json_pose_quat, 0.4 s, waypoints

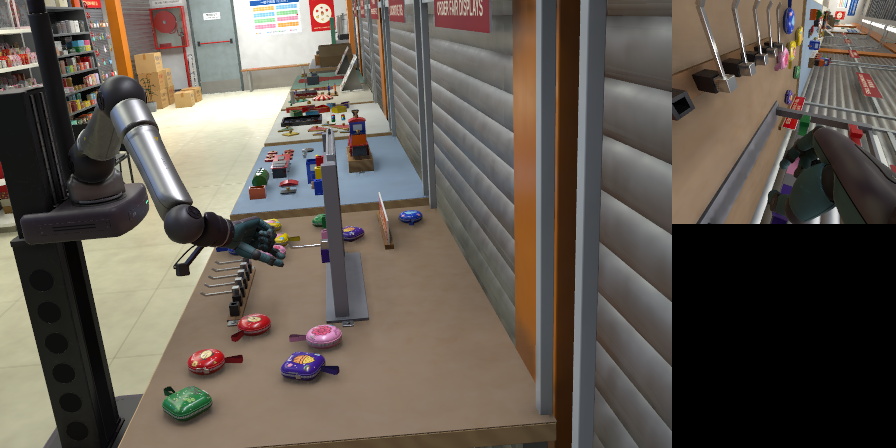R 551 -354 122, 82 0 -57, 0 100 0, 17, tips 15 24 124, 15 69 126, 7 43 74, -10 40 66, -21 39 60. Base. Camera 702 -1714 617, -1 95 -30, 100 -1 -9
{"arm": {"position": [0.551, -0.354, 0.122], "rotation": [0.464, 0.002, 0.886, 0.002], "gripper": 0.017, "thumb": [0.015, 0.024, 0.124], "index": [0.015, 0.069, 0.126], "middle": [0.007, 0.043, 0.074], "ring": [-0.010, 0.040, 0.066], "little": [-0.021, 0.039, 0.060]}, "base": [0.000, 0.000, 0.000]}

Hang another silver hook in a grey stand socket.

{"arm": {"position": [0.426, -0.318, 0.079], "rotation": [0.478, -0.002, 0.879, 0.000], "gripper": 0.018, "thumb": [0.015, 0.025, 0.124], "index": [0.015, 0.070, 0.126], "middle": [0.006, 0.044, 0.074], "ring": [-0.010, 0.040, 0.065]}}
